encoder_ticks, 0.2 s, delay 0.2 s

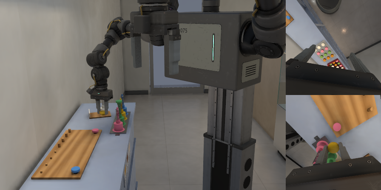R joints 76 102 -114 119 -54 -15 -105, 198 -576 120, 1 0 -100, 45 -89 0, 34. L joints 137 15 -133 78 -75 50 142, 575 235 524, 0 0 -100, 0 100 0, 110. Torso joints 905. Base. Camera 1051 741 657, -63 -73 -28, -75 66 -3
2908,3212,753,3402,1432,1881,849,34,3608,2216,534,2931,1196,2614,3661,110,905,0,0,2048

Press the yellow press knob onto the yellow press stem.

2908,3424,832,3421,1358,1958,681,25,3607,2216,535,2931,1197,2612,3663,110,906,0,0,2048
